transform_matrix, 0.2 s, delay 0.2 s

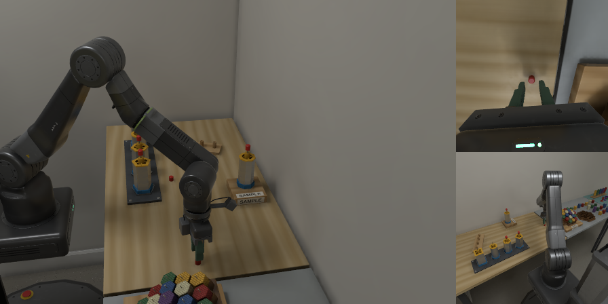R 528 -299 845, 0 0 -100, 12 -99 0, 29. Base. Camera 391 -1177 1672, 20 84 -50, 98 -21 4
matrix: 0.992 0.124 -0.001 0.528 0.124 -0.992 0.002 -0.299 0.000 -0.002 -1.000 0.845; gripper: 0.029
base: 0.000 0.000 0.000

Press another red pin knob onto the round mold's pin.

matrix: 0.992 0.124 0.001 0.530 0.124 -0.992 0.001 -0.298 0.001 -0.001 -1.000 0.829
